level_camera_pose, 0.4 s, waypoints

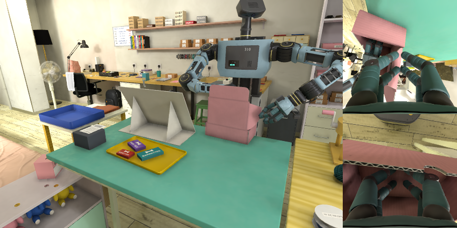R 308 472 1099, 1 99 -12, 91 -6 -41, 13, tips 18 -15 131, 19 15 131, -19 15 131, -19 -15 131. L 428 350 937, -73 65 24, -22 12 -97, 3, tips 18 10 131, 19 -10 131, -19 -7 130, -19 9 131. Base. Camera 493, -1 32 95, 100 3 0
R577618525501599488591494459013t500500500i500500500m500500500r500500500 L607587484427565524478512403003t500500500i500500500m500500500r500500500 B500500500

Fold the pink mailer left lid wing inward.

R577621525502599486591493459025t500489504 L600591496420559500501500400003m500495502
